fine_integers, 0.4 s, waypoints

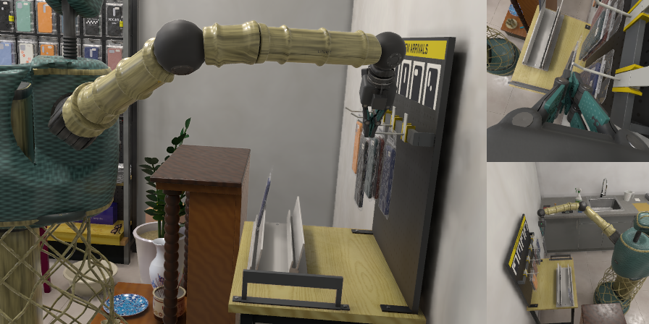R 812 -559 506, 17 47 -87, 94 -34 0, 1. Base. Camera 96 -1779 717, 28 93 -23, 96 -28 5
81173,-55916,50599,-22741,-15900,-6060,122,0,0,0

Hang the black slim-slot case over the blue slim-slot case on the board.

84487,-57171,49291,-22760,-15896,-6075,0,3,0,2
